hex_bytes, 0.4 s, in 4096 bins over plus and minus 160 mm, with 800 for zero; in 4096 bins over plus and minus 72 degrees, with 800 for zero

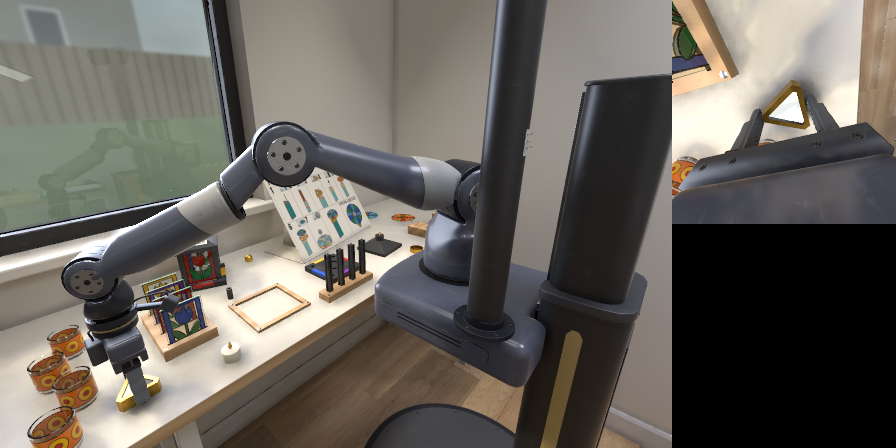R -377 431 433, 0 100 0, 70 0 -71, 62. Base. Camera 451, -2 33 94, 100 5 0

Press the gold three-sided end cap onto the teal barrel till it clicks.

7FC7FF8017FE7FE7FF925800800800
